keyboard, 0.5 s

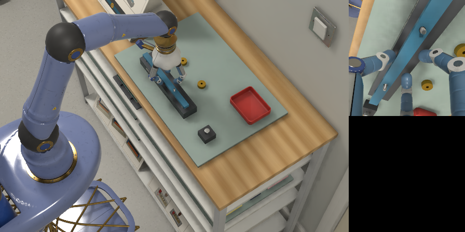R -59 1488 1057, 0 100 -1, 84 0 54, 39, tips 0 -27 147, 24 14 146, -24 13 147. Base. Camera 2412, -2 85 52, 100 3 0

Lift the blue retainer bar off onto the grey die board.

> x10 index -6 -4 0 middle 6 -3 0
